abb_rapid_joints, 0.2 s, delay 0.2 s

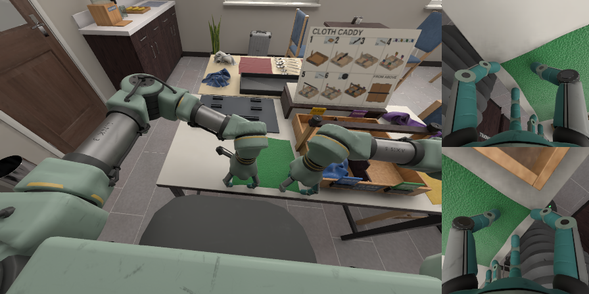R joints 80 56 -93 137 -135 104 51, 342 -233 22, 0 0 -100, -100 5 0, 59, tips 0 -38 147, 33 19 146, -33 19 147. L joints 89 6 -102 115 -126 96 82, 347 -44 21, 0 0 -100, 100 2 0, 59, tips 0 38 147, 33 -19 147, -33 -19 147. Torso joints 353. Base. Head 5 52. Camera 101 4 530, 61 5 -79, 9 -100 0
T_ROB_R: MoveAbsJ [79.5,55.7,-92.8,136.5,-135.4,104.3,51.2], vmax, fine, tool0;
T_ROB_R: g_MoveTo 59.4;
T_ROB_R: Set_thumb [0.0,-37.6,146.9];
T_ROB_R: Set_index [32.7,18.7,146.5];
T_ROB_R: Set_middle [-32.7,19.0,146.8];
T_ROB_L: MoveAbsJ [88.6,5.6,-101.8,114.7,-125.7,96.0,82.3], vmax, fine, tool0;
T_ROB_L: g_MoveTo 59.4;
T_ROB_L: Set_thumb [0.0,37.6,146.5];
T_ROB_L: Set_index [32.8,-19.1,146.7];
T_ROB_L: Set_middle [-32.6,-18.7,146.7];
Set_torso [353.1];
Set_base [0.0,0.0,0.0];
Set_head [4.9,52.0];

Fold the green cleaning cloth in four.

T_ROB_R: MoveAbsJ [79.0,55.7,-93.0,136.6,-136.0,103.9,51.5], vmax, fine, tool0;
T_ROB_R: g_MoveTo 59.7;
T_ROB_R: Set_thumb [0.0,-37.7,146.9];
T_ROB_R: Set_index [33.0,18.7,146.5];
T_ROB_R: Set_middle [-32.9,19.2,146.8];
T_ROB_L: MoveAbsJ [88.2,5.7,-102.2,114.4,-126.1,95.6,82.2], vmax, fine, tool0;
T_ROB_L: g_MoveTo 59.6;
T_ROB_L: Set_thumb [0.0,37.7,146.5];
T_ROB_L: Set_index [32.8,-19.2,146.7];
T_ROB_L: Set_middle [-33.0,-18.4,146.7];
